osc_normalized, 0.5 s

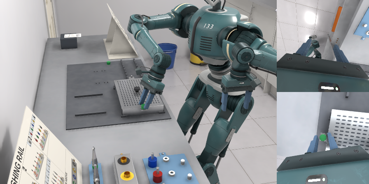R 485 103 69, 43 1 -90, 2 -100 0, 32. L 293 442 172, 0 0 -100, 94 -34 0, 75. Base. Camera 1119 1200 785, -43 -78 -46, -87 49 -1

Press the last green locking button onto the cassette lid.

[-0.015, -0.120, 0.162, 0.009, 0.018, -0.049, 0.43, 0.000, 0.000, 0.000, 0.000, 0.000, 0.000, -0.37, 0.000, 0.000, 0.000]
